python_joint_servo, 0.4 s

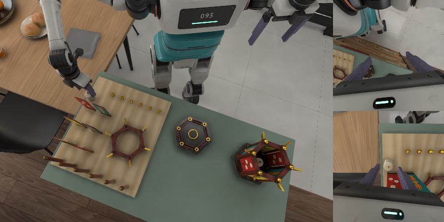R joints 63 116 -80 118 -86 72 -139, 234 -531 921, 0 0 -100, 61 80 0, 68. L joints 124 61 -73 130 136 -112 81, 241 236 1183, 0 0 -100, 0 100 0, 128. Torso joints 391. Base. Camera 674 -260 1772, -32 10 -94, 16 99 5
right.servo_j([1.099, 2.018, -1.394, 2.067, -1.508, 1.257, -2.435])
right.gripper.move(0.068)
left.servo_j([2.171, 1.063, -1.269, 2.261, 2.377, -1.959, 1.412])
left.gripper.move(0.128)
torso.move(0.391)
base.move(0.000, 0.000, 0.000)

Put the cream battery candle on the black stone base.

right.servo_j([1.043, 1.955, -1.505, 2.034, -1.585, 1.104, -2.403])
right.gripper.move(0.050)
